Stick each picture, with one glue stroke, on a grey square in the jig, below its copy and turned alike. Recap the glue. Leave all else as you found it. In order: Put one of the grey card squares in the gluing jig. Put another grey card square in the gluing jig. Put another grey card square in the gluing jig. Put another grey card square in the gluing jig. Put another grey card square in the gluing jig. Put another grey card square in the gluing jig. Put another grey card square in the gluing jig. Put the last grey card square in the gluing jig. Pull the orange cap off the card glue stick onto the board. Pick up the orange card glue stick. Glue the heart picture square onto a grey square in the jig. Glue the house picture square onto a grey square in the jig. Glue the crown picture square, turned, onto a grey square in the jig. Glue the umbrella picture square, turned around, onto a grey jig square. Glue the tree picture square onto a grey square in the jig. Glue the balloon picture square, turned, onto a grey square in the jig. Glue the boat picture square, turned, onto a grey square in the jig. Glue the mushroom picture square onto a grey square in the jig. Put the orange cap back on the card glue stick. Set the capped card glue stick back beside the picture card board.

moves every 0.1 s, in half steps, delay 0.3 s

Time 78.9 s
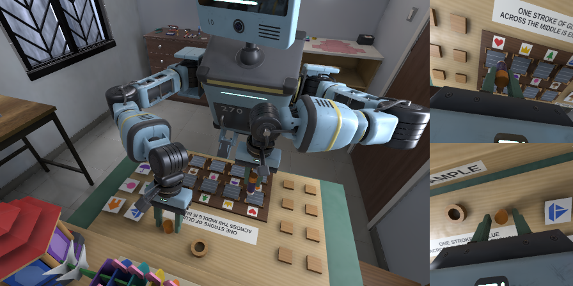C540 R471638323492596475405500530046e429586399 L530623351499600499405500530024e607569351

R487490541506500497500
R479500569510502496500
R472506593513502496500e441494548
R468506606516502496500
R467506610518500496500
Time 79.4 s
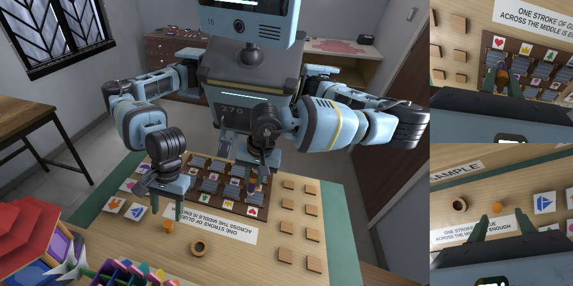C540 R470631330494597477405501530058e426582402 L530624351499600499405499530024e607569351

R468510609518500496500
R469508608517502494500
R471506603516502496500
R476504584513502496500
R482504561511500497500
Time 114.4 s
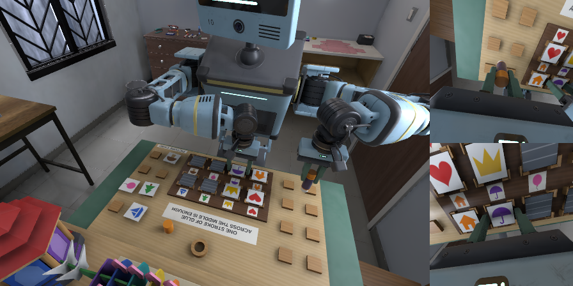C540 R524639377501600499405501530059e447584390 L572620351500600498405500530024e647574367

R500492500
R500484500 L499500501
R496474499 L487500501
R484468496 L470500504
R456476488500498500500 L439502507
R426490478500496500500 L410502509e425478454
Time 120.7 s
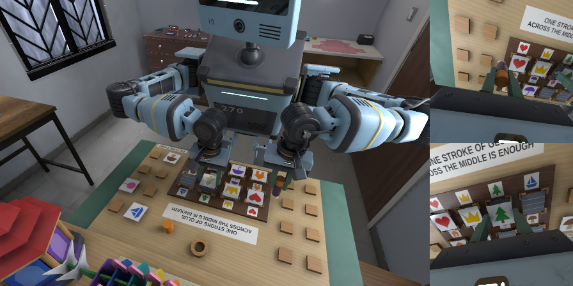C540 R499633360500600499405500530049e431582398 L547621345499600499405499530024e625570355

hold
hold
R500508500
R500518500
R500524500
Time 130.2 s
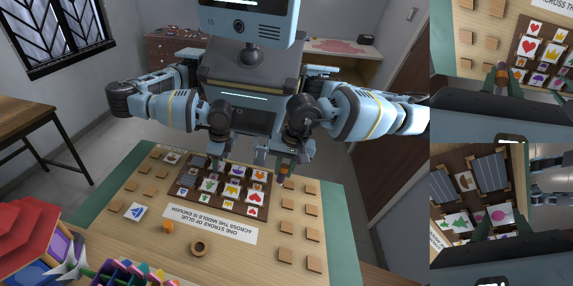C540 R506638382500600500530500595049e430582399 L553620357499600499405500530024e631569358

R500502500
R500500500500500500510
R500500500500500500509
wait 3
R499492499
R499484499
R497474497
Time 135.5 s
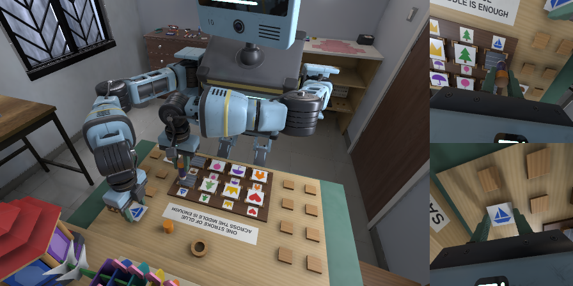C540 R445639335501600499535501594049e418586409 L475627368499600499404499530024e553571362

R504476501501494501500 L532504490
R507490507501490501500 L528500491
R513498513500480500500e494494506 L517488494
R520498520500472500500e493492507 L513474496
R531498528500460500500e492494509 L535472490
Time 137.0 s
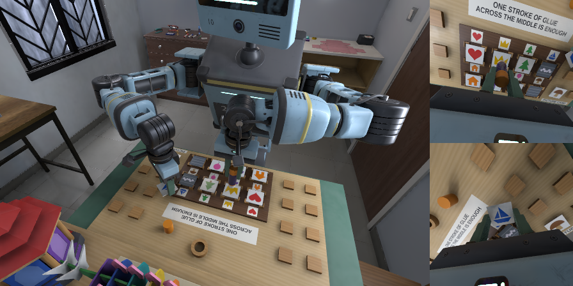C540 R467633355500600498438501578049e415583412 L518621354499600499405499530024e596567351

R527500524500464500500
R514500511500482500500
R504502504 L499500499
R500502500500498500500
hold
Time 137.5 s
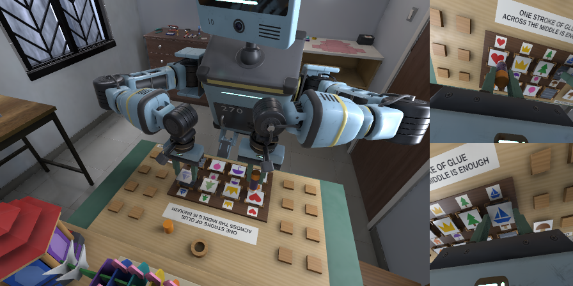C540 R480633365500600499406500533049e416582410 L531620350499600499405500530024e609567352

hold
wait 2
R500508500
R500516500
R500524500
R500526500
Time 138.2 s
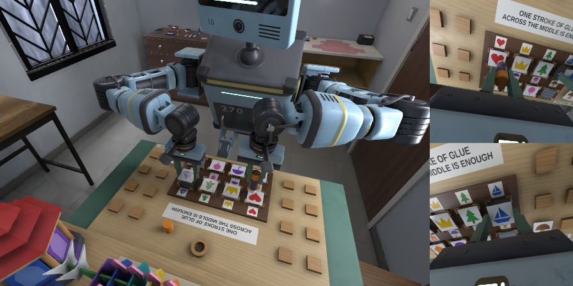C540 R480633366500600499405500530049e417582410 L531620350499600499405500530024e609567352

R500520500
R500510500
R500504500
hold
L500500500
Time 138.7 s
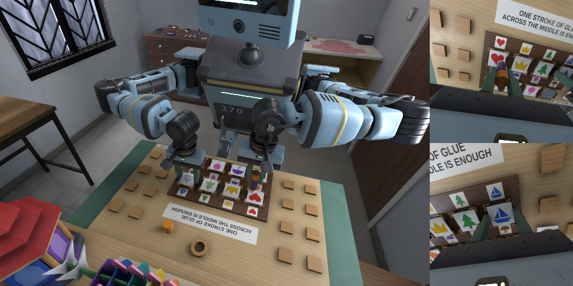C540 R480638365500600499405500530049e416585410 L531620350499600499405500530024e609567352

hold
hold
hold
R500502500500502500510
R500500500500502500509
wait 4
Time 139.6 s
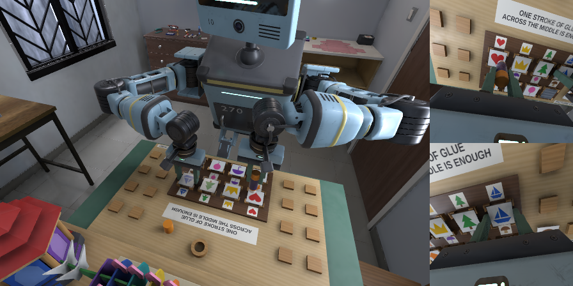C540 R480638365500600499405500531049e416585410 L531620350499600499405500530024e609567352

hold
R500494500
R499484501 L499500501
R496472501 L489500509
R489468509 L475502520
R466478528500502500500 L451502538
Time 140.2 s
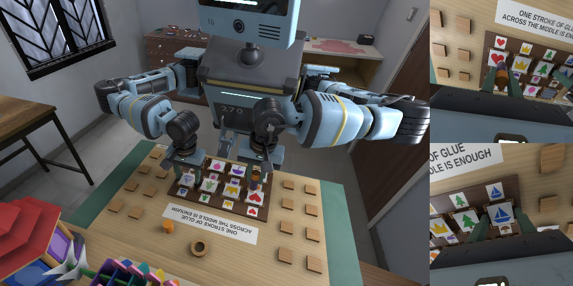C540 R480638366500600499405501531058e416585410 L531620350499600499405500530024e609567352

R442492550 L427504557
R424500565500504500500 L413504568
R417504573500506500500e435500594 L411504570e407486506
R417504573 L413504568
R417502573501504499500 L413504568
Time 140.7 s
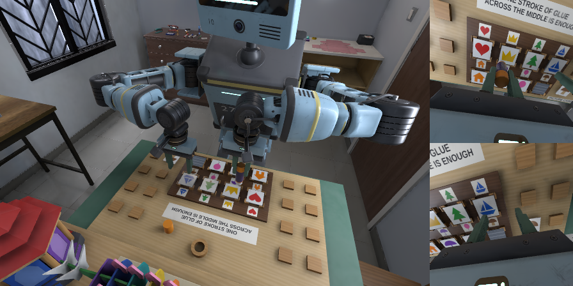C540 R472632373500600499405501532058e410583417 L519621360500600499405500530024e598566351

R421502568503506500500 L413504568
R430502563 L414504567
R447504548501502501500 L421506563e414496533
R465504533500502500500 L434504553
R482502516 L454502536
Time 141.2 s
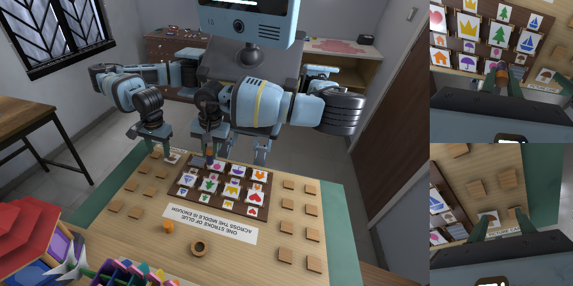C540 R450633393500600499407501537058e396585445 L496622379500600499405500530024e572564355

L473502521
L489502509
R501500499
hold
hold
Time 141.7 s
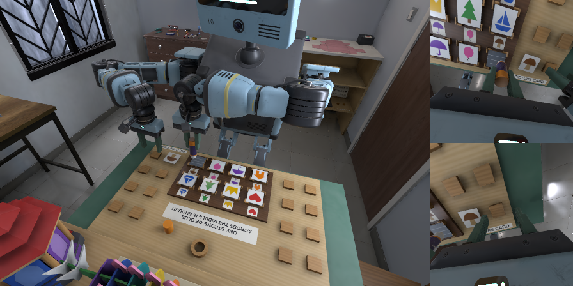C540 R443634399500600499407501537058e393586458 L482623390499600499404500530024e555564363

hold
L501506499
L500512500
L500516500
L500518500
L500514500
hold
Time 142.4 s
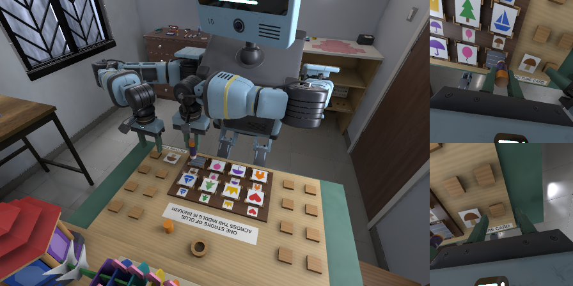C540 R443634399500600499407501537058e393586458 L482624390499600499405500530024e555565363

L500504500
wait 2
L507504499
L516504496
L527504493
R500500500 L532504490
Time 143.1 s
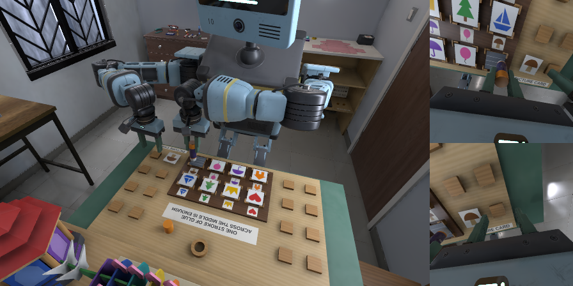C540 R443634399500600499407501537058e393586458 L482627390499600499405500530024e555567362

L532504490
R501500499 L528500491e523494491
R510500496 L520488494e517486497
R524500493 L514474494e513478501
R551500486 L531472483e534484491
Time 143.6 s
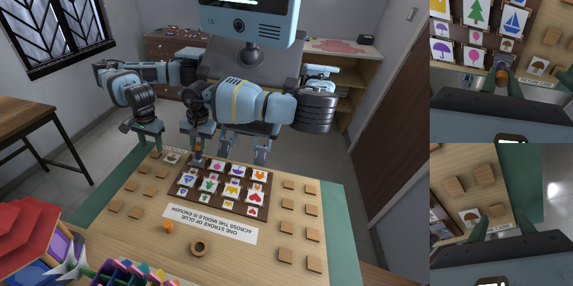C540 R443634399500600499407501537058e393586458 L488627388498600499405499530024e560566359

R571500480 L559482469e562492480
R575500478e525486421 L583492456
R562498483e524486436 L594494450
R538500490e515496459 L599496449
R518502496 L597496450
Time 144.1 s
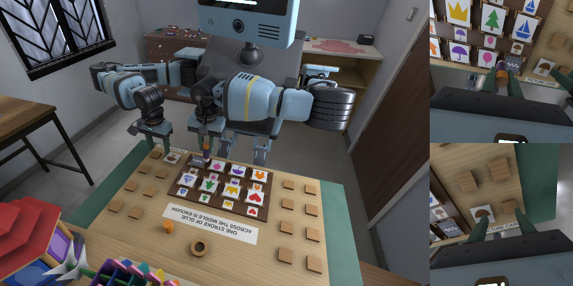C540 R453634396500600499407501537058e395585447 L497622384499600499405500530024e570563356

L596494451e609510495
L590490451e600500504
L576500460e583506507
R500504500 L554500471
L527498484
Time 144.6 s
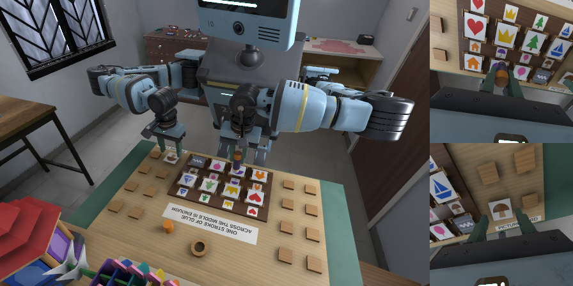C540 R462634393500600499407501537058e398583437 L523621370499600499405499530024e598565351

L508498494
hold
hold
L500500500
hold
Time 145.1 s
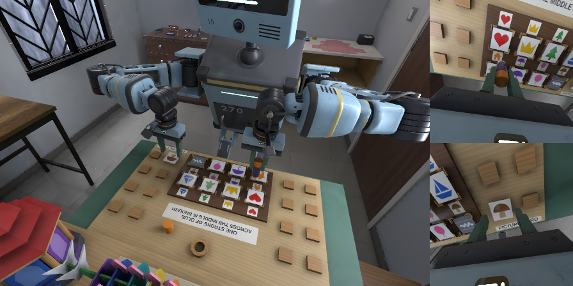C540 R462634393500600499407501537058e398583437 L535620363499600499405500530024e612566353

hold
R500508500
R500518500
R500524500
R499524499
R500520500
R500512500
hold
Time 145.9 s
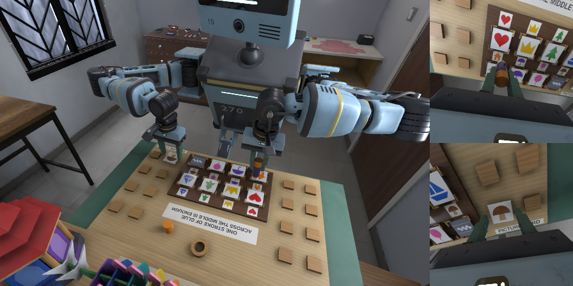C540 R462637393500600499407501537058e398585437 L535620363499600499405500530024e612566353

hold
R500500500500500500489
hold
hold
R500500500500500500496
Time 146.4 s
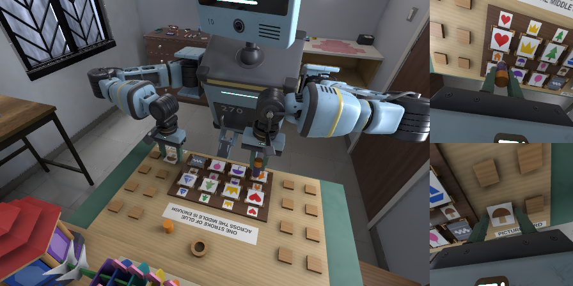C540 R462640393500600499407501537055e398586437 L535620363499600499405500530024e612566353

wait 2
R500498500
R500492500
R500486500
R504474499
R514466497
R544474493500496500500
R572488487500494500500
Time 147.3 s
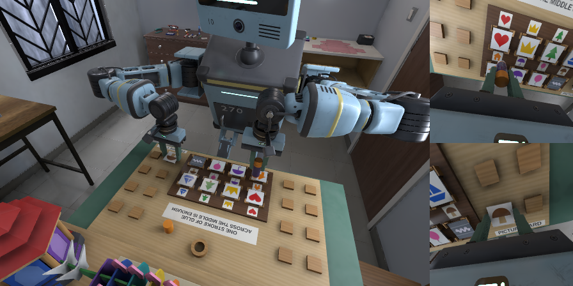C540 R462638393500600499407501537049e398585437 L535620363499600499405500530024e612566353

R590496483500492500500
R592498484500492500500
R571498488500494500500e548490438
R545500494500496500500
R521500496
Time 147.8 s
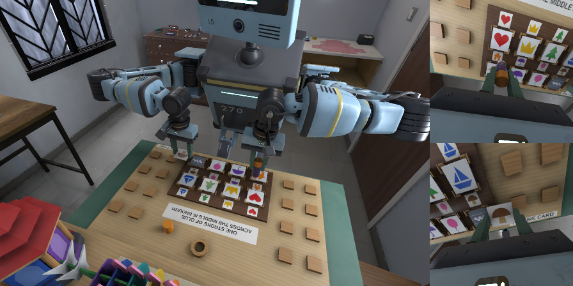C540 R476633390500600499406500534049e406583423 L535620363499600499405500530024e612566353

hold
hold
R500502500
hold
hold
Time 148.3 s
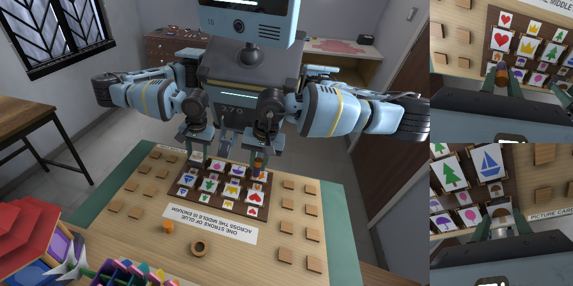C540 R487633388500600499405500531049e414581413 L535620363499600499405500530024e612566353

hold
R500508500
R500516500
R500524500
R500526500
R500520500
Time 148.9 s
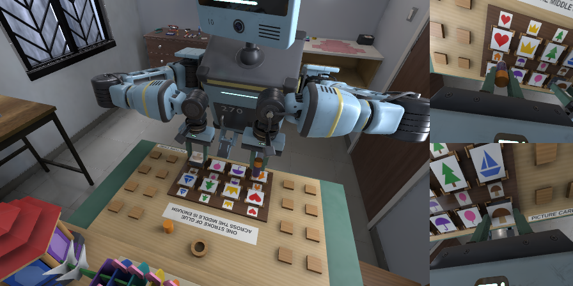C540 R487634388500600499405500531049e414582413 L535620363499600499405500530024e612566353

R500510500
R500504500
hold
R500504500500498500500
hold
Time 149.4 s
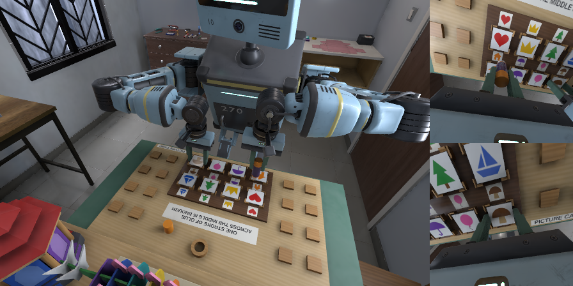C540 R487639388500600499405500531049e414585413 L535620363499600499405500530024e612566353

R500504500500500500500
hold
hold
R500502500
R500500500500500500510
R500500500500500500509
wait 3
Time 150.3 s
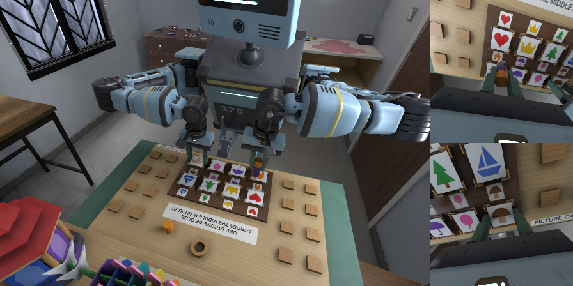C540 R487639388500600499405500530055e414585413 L535620363499600499405500530024e612566353

R500492500
R499484499
R499474496
R497468486497500500492
R491474455496500501500
R483486424492500503500e506488494
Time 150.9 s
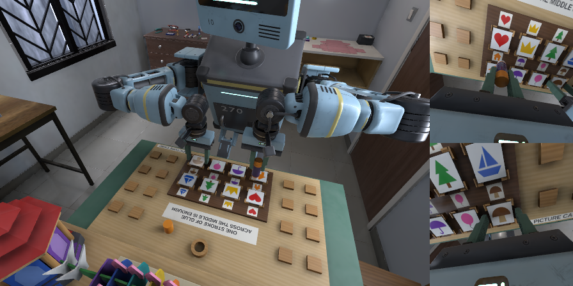C540 R487637388500600499405500530058e414584413 L535620363499600499405500530024e612566353

R477494401489500503500e514490489
R474494390487500504500
R473496388487500504500
R473496388486500503500
R474496387484500504500
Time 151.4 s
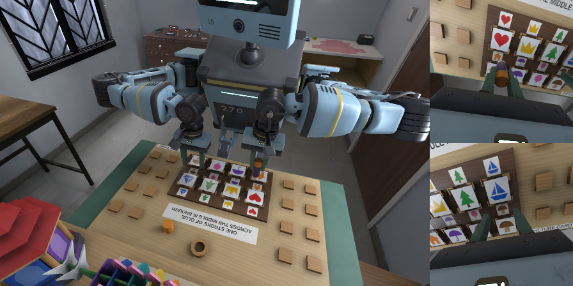C540 R484631373499600493405501530050e415581412 L535620363499600499405500530024e612566353

R474494387484500504500
R475496394487500504500
R478496403487500504500
R483496424489500503500
R488498449493500501500
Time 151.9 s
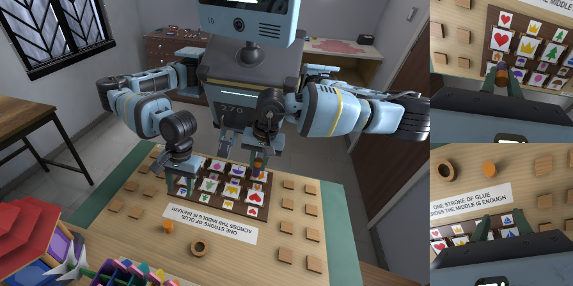C540 R476630343495598482405501530050e422581405 L535620363499600499405500530024e612565353

R494500475496500501500
R499502490
hold
hold
hold
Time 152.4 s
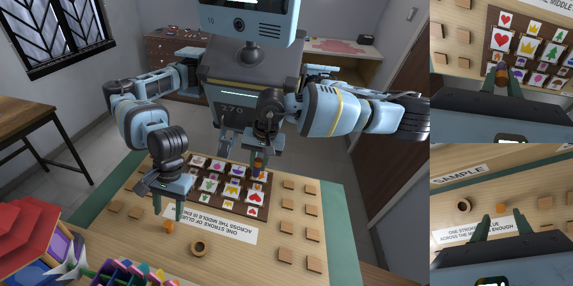C540 R472629326493597475405501530050e428582401 L535620363499600499405500530024e612565353

R500510497
R499520496
R499530493
R499536490
R499536490e504514496
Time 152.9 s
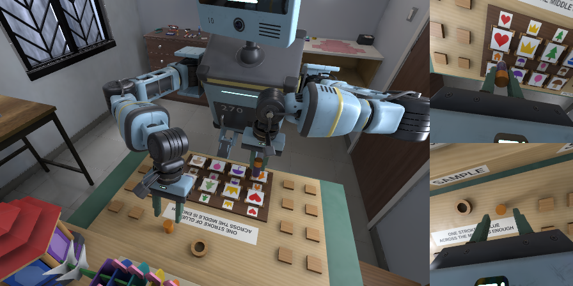C540 R471630325493596475405501530050e428582400 L535620363499600499405500530024e612565353

R497532492e501510499
R499520496e500506500
R500510497499500499466
hold
hold
